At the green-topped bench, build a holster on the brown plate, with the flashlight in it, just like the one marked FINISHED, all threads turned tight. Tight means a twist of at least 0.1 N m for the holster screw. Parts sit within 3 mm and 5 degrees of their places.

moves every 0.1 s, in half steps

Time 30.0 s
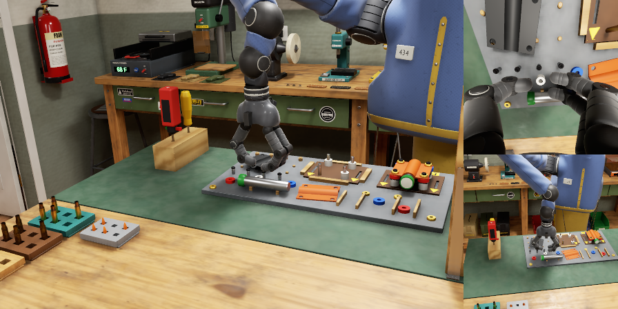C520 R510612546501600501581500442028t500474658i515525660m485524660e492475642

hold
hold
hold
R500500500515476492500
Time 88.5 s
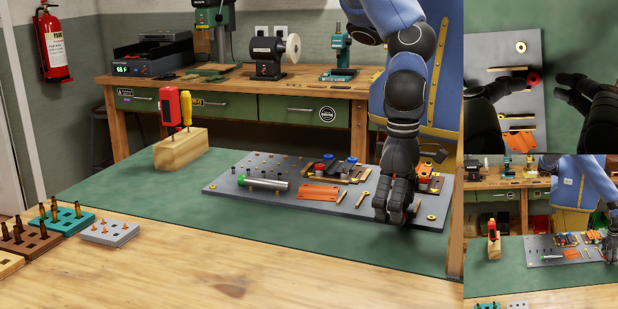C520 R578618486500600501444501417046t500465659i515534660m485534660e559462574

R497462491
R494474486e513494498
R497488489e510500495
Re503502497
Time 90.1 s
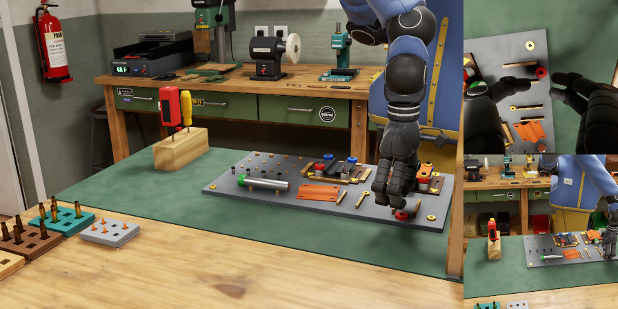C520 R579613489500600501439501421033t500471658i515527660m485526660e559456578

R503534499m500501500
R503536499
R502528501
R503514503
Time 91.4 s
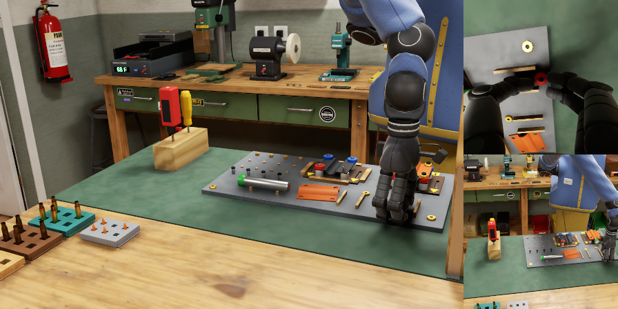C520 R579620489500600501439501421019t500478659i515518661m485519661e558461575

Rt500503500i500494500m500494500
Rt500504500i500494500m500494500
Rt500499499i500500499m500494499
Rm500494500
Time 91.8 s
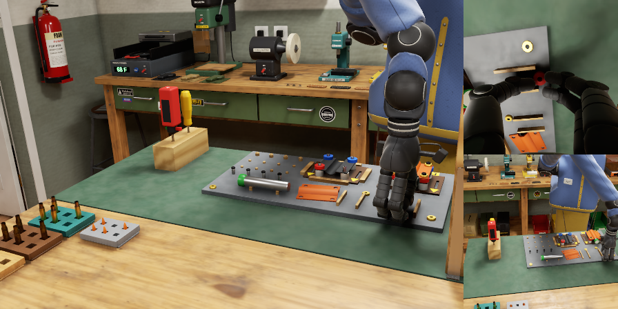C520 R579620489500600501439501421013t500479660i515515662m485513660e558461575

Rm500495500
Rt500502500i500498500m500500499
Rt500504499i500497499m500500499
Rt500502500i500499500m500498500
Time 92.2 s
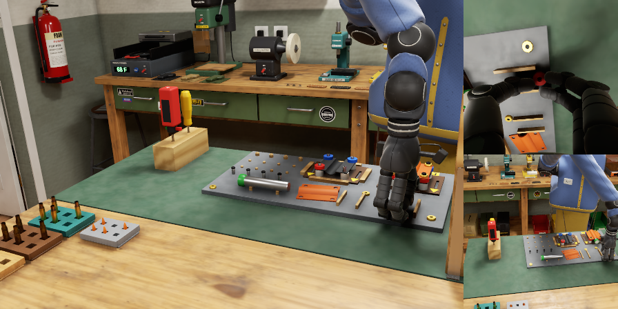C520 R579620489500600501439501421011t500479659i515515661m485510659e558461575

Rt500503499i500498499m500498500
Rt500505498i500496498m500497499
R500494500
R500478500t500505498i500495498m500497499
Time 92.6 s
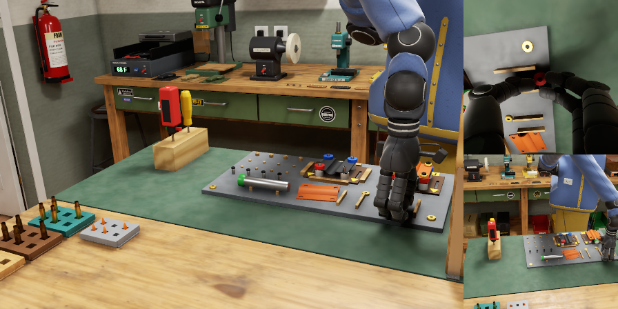C520 R579620489500600501439501421010t500480659i515516661m485507659e558461575

R500462506500502500500
R492450533500510500500i500494497
R482448562500518500500
R473462586500524500500
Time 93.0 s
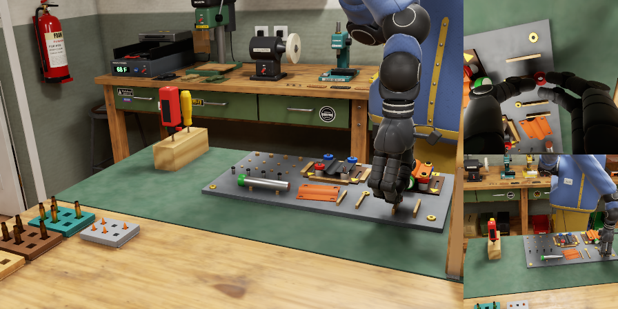C520 R577612494500600500435500424008t500480659i515516661m485505659e555453583

R468482599500530500500
R468494601502534501500
R470498600503534499500e443484561
R470498602503534499500e446486565
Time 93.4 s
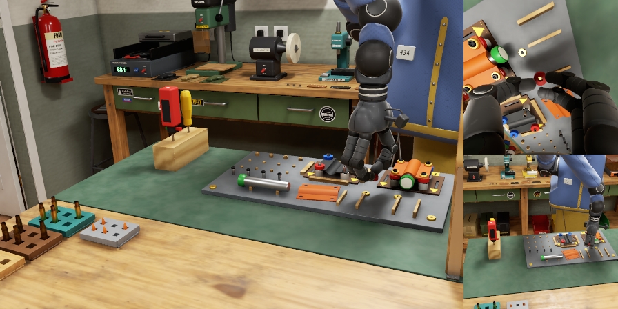C520 R569608518500600500417500444008t500480659i515516661m485505659e542448598

R470498600502532501500e448488565
R472498594502526501500e453490561
R476498581502520501500e458494554
R483502560502514501500e451512541
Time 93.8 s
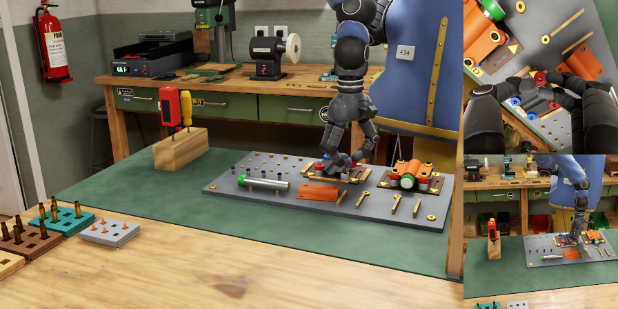C520 R563608539500600500408500462008t500480659i515516661m485505659e531444613

R490506537502508501500e447528527
R495504515e467524511
hold
R504498499
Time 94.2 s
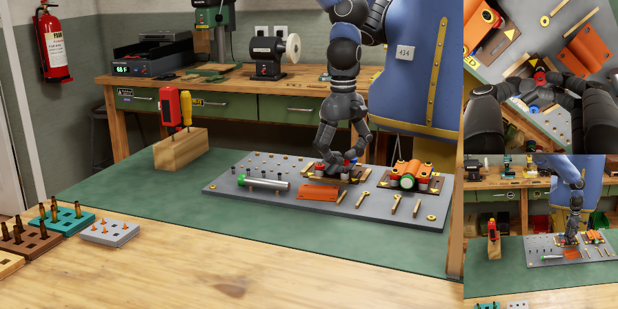C520 R561609544500600500406500465008t500480659i515516661m485505659e524448617

hold
hold
hold
R502504501
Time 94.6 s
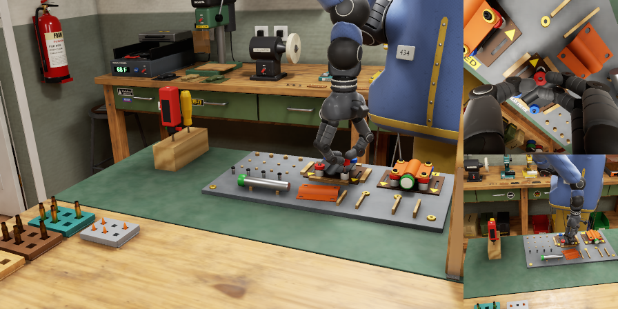C520 R561609544500600501406500465008t500480659i515516661m485505659e525448617

R502510501
R502510501
R503508499
hold
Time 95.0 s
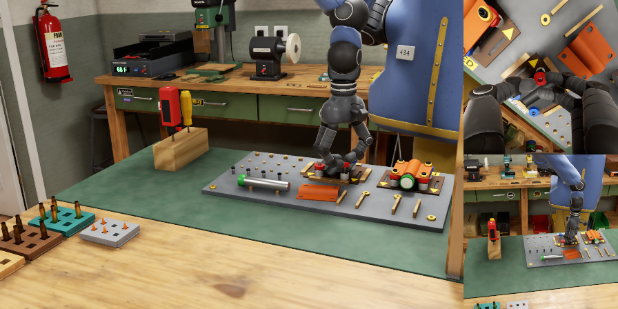C520 R561611544500600500406500465008t500480659i515516661m485505659e524449615

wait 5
R504498499
hold
hold
hold
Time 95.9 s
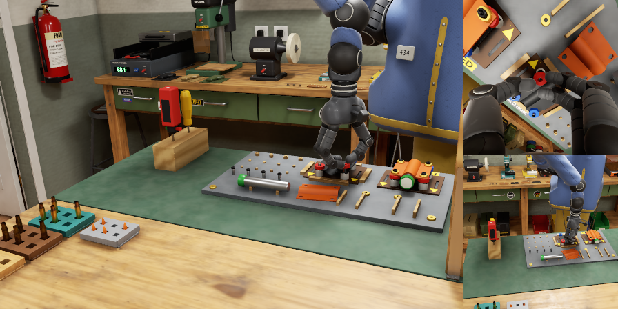C520 R561612544500600501406500465008t500480659i515516661m485505659e524450615

R502504501
R502510501
R502510501
R502508501
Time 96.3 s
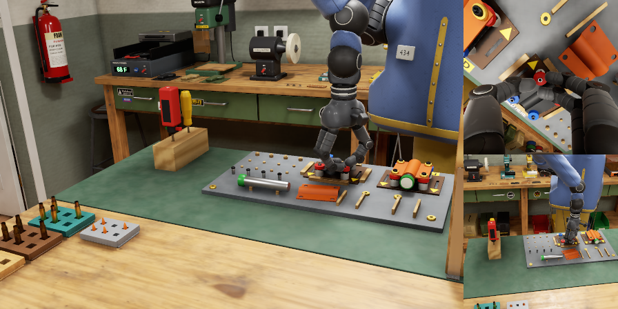C520 R561614543500600501406500465008t500480659i515516661m485505659e523451614

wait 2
Rt500503498i500496498
Rt500501499i500498499
Rt500499500i500501500m500501500
Rt500498500i500502500m500503500
Rt500496500i500504500m500504500
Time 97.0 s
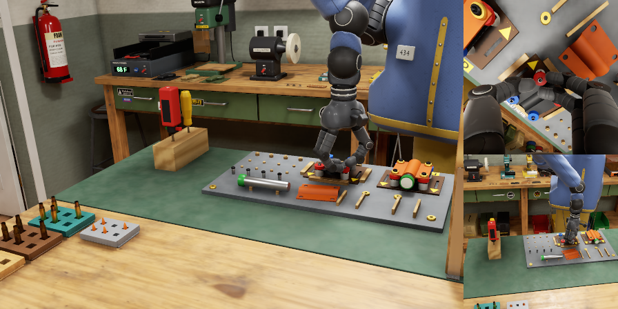C520 R561614544500600501406500465011t500479659i515517661m485507659e523451614

Rt500495500i500505500m500505500
Rt500490500i500510500m500516501
Rt500495500i500507499m500517501
Rm500514501
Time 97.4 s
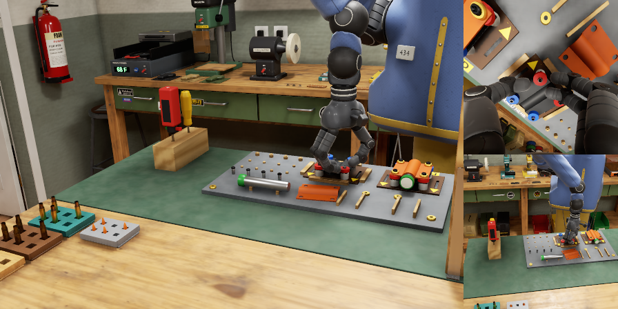C520 R561614544500600501406500465030t500471659i515526660m485522659e523451614

hold
hold
hold
R504494499m500501500
R504478499
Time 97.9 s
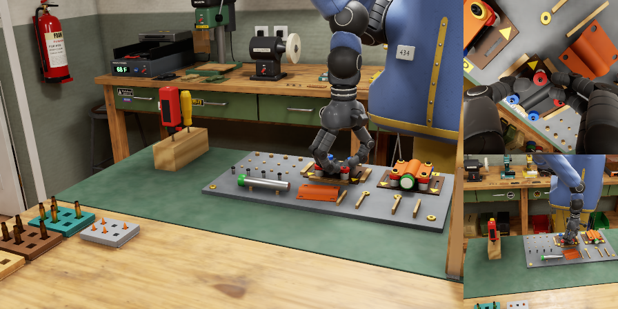C520 R561614544500600501406500465033t500471659i515526660m485526660e523451614

R498462499500504500500
R475468494500526500500
R452484487500550500500e456526526
R446496485500562500500e438550524
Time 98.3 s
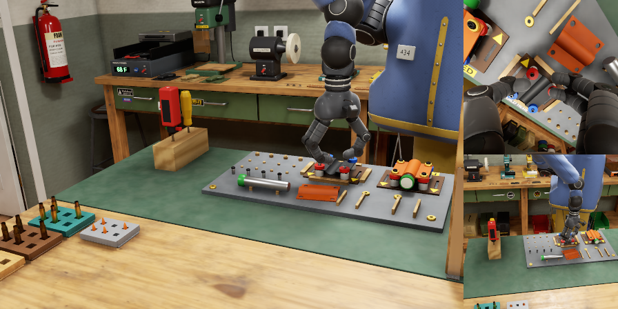C520 R555608542500600500401500484033t500471659i515526660m485526660e519451619

R450498486500564500500
R458498487500566500500
R464498488499566502500
R464496488501566503500
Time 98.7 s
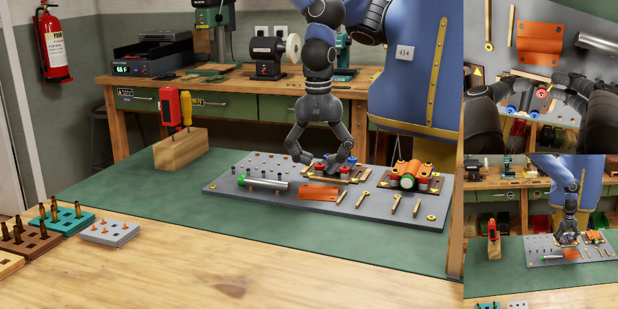C520 R546608540501600500404501528033t500471659i515527660m485527660e510459623

R465498491502566501500e479522508
R465500491500566500500e479522508
R465498491499566502500e476524509
R463498490499566502500e477526507
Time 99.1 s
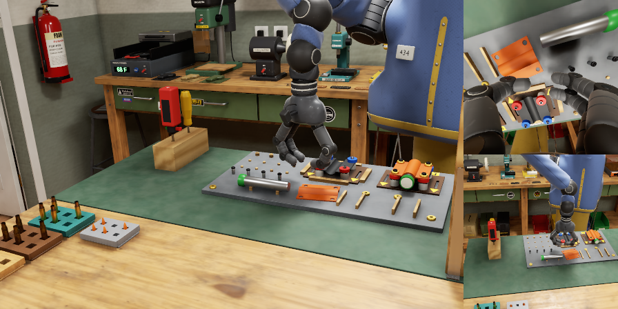C520 R536608537501600500435500576033t500471659i515527660m485527660e506463626

R465498491500566500500e479526508
R465498491500566500500
R465498491499566502500
R463498490501566503500
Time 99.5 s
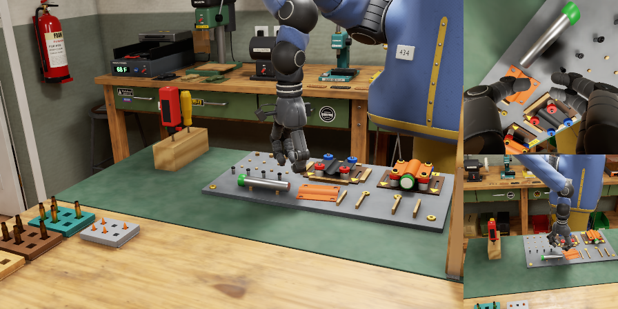C520 R527608535501600500481500598033t500471659i515527660m485527660e501469628

R460498487502566501500
R456502488500566500500e482528503
R456506488499564502500
R463512490499552502500
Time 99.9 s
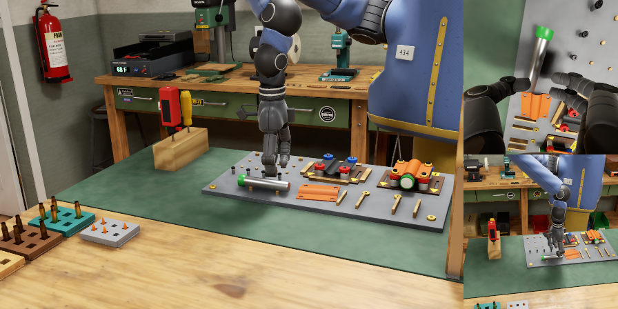C520 R517609533501600500531499595033t500471659i515527660m485527660e497474629

R477518493499536502500
R489512496499518502500
hold
hold
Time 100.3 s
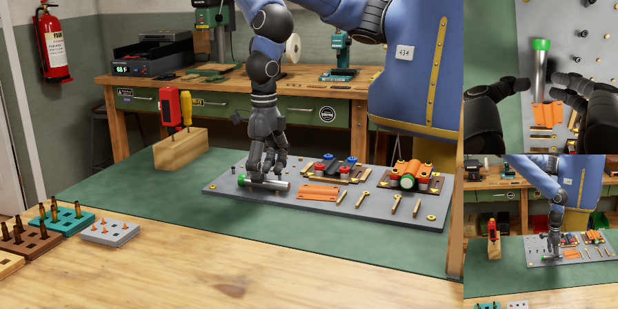C520 R513612532500600500547500589033t500471659i515527660m485527660e495478629

hold
R504508499t500498499i500503500m500503500
R505520497502498501500
R503522497t500498500
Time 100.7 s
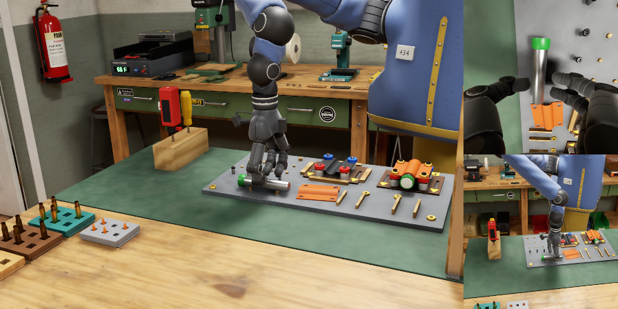C520 R514614532500600500546500589035t500470659i515528660m485528660e495480628

R503516499
hold
R504500501
hold
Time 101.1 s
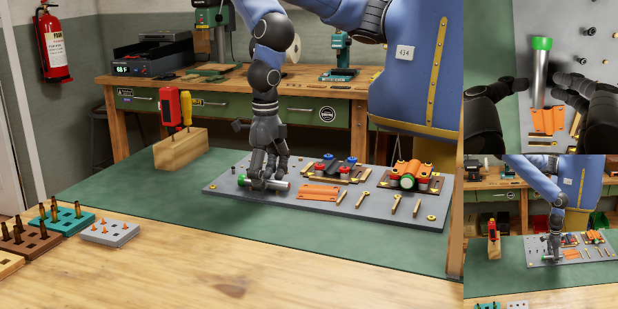C520 R514617531500600501546499589038t500469659i515529660m485529660e494481627

hold
Rt500506500i500496500m500496500
Ri500495500m500495500
Rt500506500i500495500m500495500
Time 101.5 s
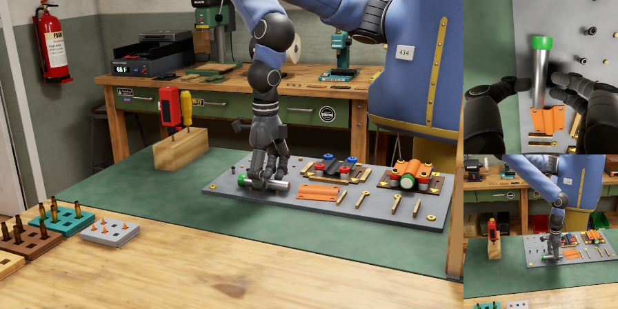C520 R514617531500600501546499589029t500474659i515526660m485526660e494481627

Ri500495500m500495500
Ri500495500m500495500
Rt500497500i500495500m500495500
Ri500495500m500495500
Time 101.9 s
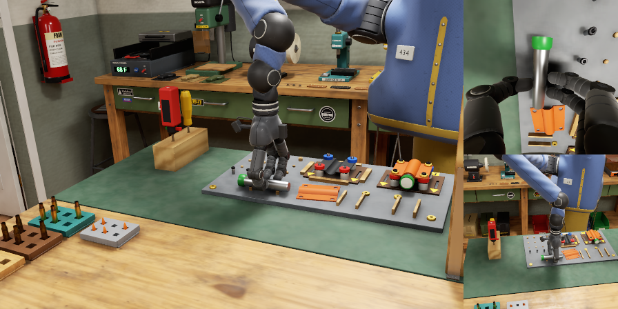C520 R514617531500600501546499589024t500474659i515520660m485520660e494481627

Ri500495500m500495500
Ri500495500m500495500
Rt500502500i500500499m500500499
Rt500505498i500499499m500499499
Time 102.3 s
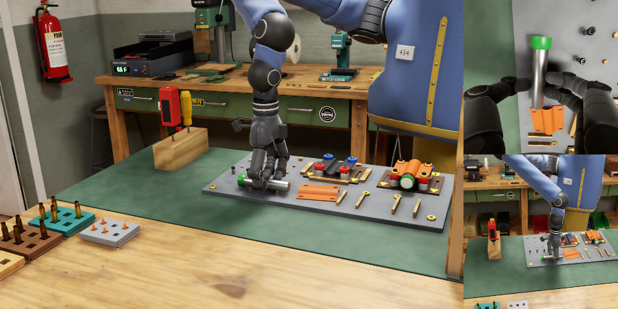C520 R514617531500600501546499589022t500473659i515517660m485517660e494481627

Rt500508497i500497498m500497498
Rt500509496i500494497m500494497
Rm500493497
R502494501t500508497i500492497m500492497
